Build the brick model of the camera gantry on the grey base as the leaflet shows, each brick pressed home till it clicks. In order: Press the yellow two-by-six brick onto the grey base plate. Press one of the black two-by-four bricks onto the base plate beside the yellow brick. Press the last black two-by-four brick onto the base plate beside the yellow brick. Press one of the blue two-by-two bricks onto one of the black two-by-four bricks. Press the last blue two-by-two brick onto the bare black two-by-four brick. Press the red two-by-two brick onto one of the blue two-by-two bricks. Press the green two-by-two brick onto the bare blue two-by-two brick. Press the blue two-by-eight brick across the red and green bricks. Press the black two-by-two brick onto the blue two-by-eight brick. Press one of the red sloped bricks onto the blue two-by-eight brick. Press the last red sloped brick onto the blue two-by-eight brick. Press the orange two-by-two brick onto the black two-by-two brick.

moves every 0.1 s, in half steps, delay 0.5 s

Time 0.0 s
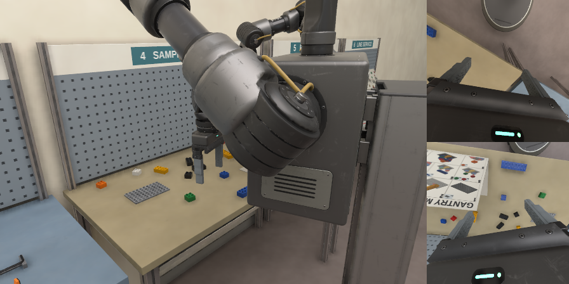C519 R530566539500600500455500411110e589477537 L494589434500600500455500411110e466474401

hold
R500494500 L500494500
R500482500e500482500 L500482500e500482500
R500466500e499466502 L501466498e499466502
R501452498e500452500 L501452498e500452500
R501444498e502450496 L501446498e501448494
R501444498e502450496 L500446500e501450494
R499452497e501454498 L498454499e499454497
R498458499e500458500 L498458499e500458500
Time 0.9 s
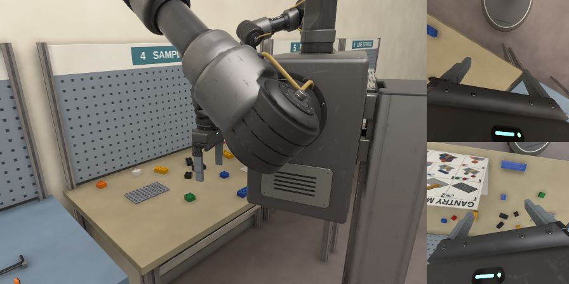C519 R530564539500600500455500411110e589476537 L494586435500600500455500411110e466472400

R500460500e500458500 L500458500e500458500
R500462500e499460502 L500460500e499460502
R500468500e497462505 L500468500e499464506
R500482500e497476505 L501484498e498478508
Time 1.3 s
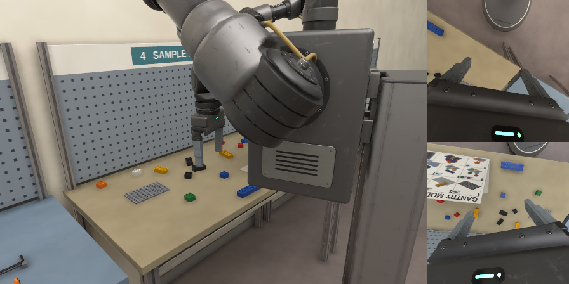C519 R530553538500600500455500411110e589466537 L494575434500600500455500411110e466462400

hold
R500500500 L500500500
hold
hold
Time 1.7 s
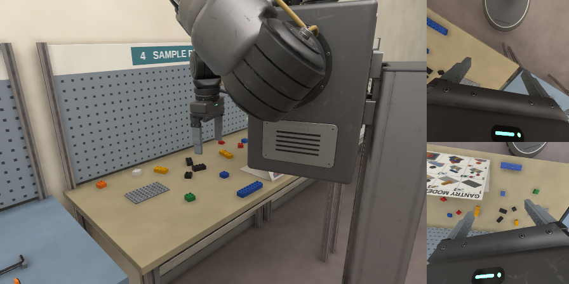C519 R530544539500600500455500411110e589457537 L494567435500600500455500411110e466453400

hold
hold
R500500500500498500500
R500500500500496500500
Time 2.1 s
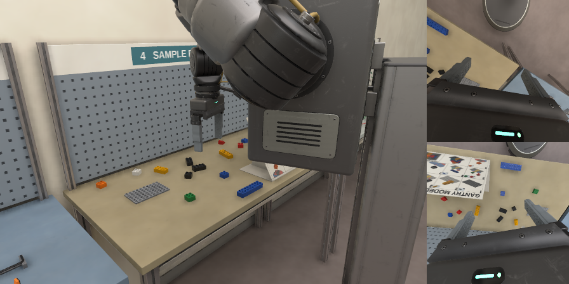C519 R530543539500600500455500411110e589454537 L494566434500600500455500411110e466451401

R498500499499494502500
R499500497499490502500
R499500497499486502500
R499500497501482503500
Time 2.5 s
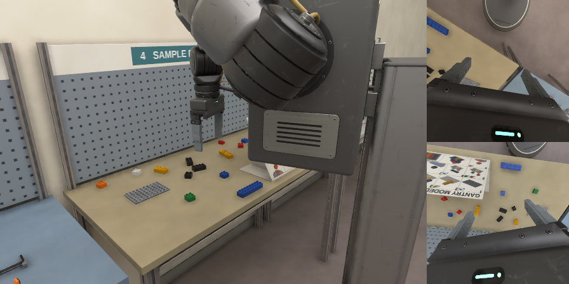C519 R530543538500600500455500411110e589454537 L494566434500600500455500411110e466451401

R499500497500478504500e512516508
R499502497500474504500
R498502499499472506500
R496502498499468506500
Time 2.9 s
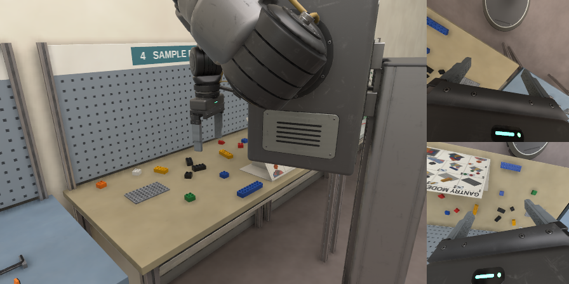C519 R530543538499600499460499408110e589455537 L494566434500600500455500411110e466451401

R497502496501466507500e514520507
R497502496501462507500
R495502496501460507500e515524510
R495502496503456508500
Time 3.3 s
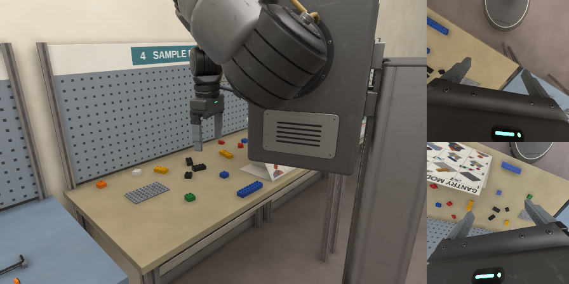C519 R529544538496600499476498403110e591457539 L494566434500600500455500411110e466451401

R495502496505454509500e518524509
R495502497504452511500
R493502497506448512500e520532510
R494502495507446512500e518532509
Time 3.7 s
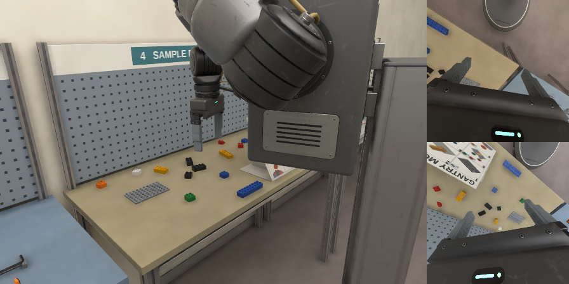C519 R529544538491600497502498400110e595460540 L494566434500600500455500411110e466451401

R494502495507444512500e518534509
R494502495509442513500e518534509
R493502497511438514500e518536509
R491500496515436516500e516540508
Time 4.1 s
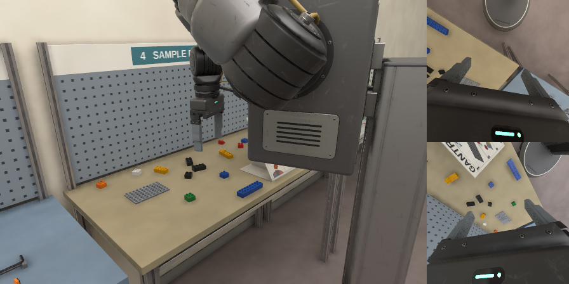C519 R528545537485599496535501406110e598465541 L494566434500600500455500411110e466451401

R492502494516436517500e517542506
R492502494517436515500e516542508
R489500495519434516500
R490500493523432518500
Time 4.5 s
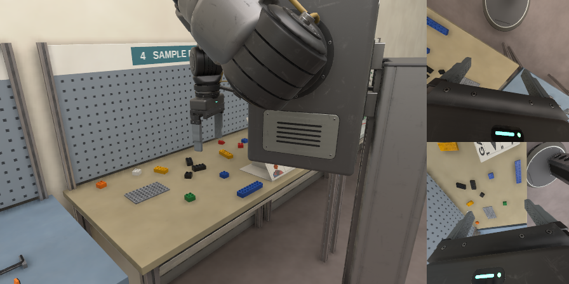C519 R526545536478597495569512429110e602472543 L494566434500600500455500411110e466451401

R489500495524430518500
R489500495526430519500
R489502495528430520500
R488502492528430520500
